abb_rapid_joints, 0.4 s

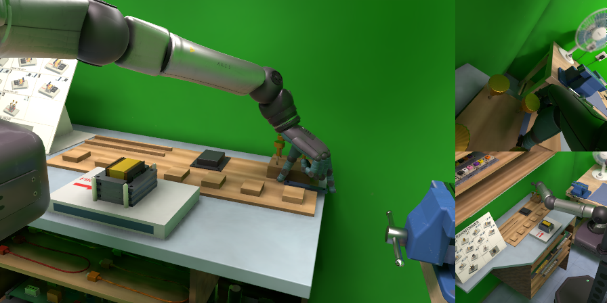R joints -8 97 -75 48 50 55 68, 675 -282 22, 0 -1 -100, -3 -100 1, 71, tips 15 -13 123, 15 104 124, 6 43 72, -9 41 62, -21 38 57. Torso joints 829. Base. Camera -103 -341 361, 89 29 -34, 33 -94 6
MoveAbsJ [-8.3,96.8,-75.3,48.3,49.8,54.9,67.5], vmax, fine, tool0;
g_MoveTo 71.4;
Set_thumb [14.8,-12.9,122.7];
Set_index [15.5,103.7,124.4];
Set_middle [6.2,43.3,72.5];
Set_ring [-9.5,41.1,62.0];
Set_little [-20.9,38.3,57.0];
Set_torso [828.5];
Set_base [0.0,0.0,0.0];

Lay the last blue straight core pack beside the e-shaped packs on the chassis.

MoveAbsJ [-8.6,96.1,-75.3,49.0,49.7,55.1,67.0], vmax, fine, tool0;
g_MoveTo 59.8;
Set_thumb [14.9,1.6,124.9];
Set_index [14.5,91.7,125.4];
Set_middle [6.2,43.4,73.6];
Set_ring [-10.3,40.0,66.4];
Set_little [-21.3,39.5,59.9];
Set_base [0.2,0.0,0.0];
